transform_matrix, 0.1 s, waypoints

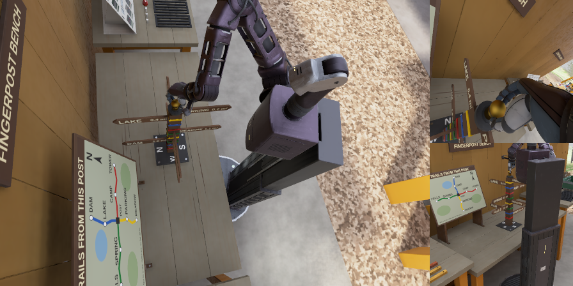R 404 -65 512, 0 0 -100, 87 -50 0, 29, tips 12 18 104, 20 60 106, 5 59 105, -8 34 55, -18 33 50. Base. Camera 349 396 1303, -13 -39 -91, -97 -15 20
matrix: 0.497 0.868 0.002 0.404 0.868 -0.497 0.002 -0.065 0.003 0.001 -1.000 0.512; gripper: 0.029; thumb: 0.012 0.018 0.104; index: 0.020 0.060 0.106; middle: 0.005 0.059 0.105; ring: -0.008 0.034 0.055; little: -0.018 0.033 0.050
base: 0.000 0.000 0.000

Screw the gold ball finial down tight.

matrix: 0.780 0.626 0.002 0.404 0.626 -0.780 0.002 -0.065 0.003 0.000 -1.000 0.512; gripper: 0.010; thumb: 0.017 0.058 0.085; index: 0.018 0.040 0.099; middle: 0.005 0.040 0.096; ring: -0.008 0.034 0.053; little: -0.017 0.033 0.048
